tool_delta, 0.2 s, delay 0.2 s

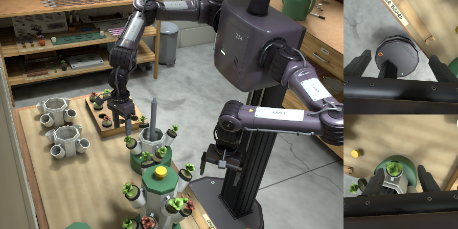R -115 923 1069, 7 98 -16, -68 16 72, 62. L 240 950 874, 0 100 0, -94 0 34, 110. Base. Camera 1138, 5 62 78, 100 -8 0

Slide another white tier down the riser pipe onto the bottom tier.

R518561505492522507516 L500500500 B500500500
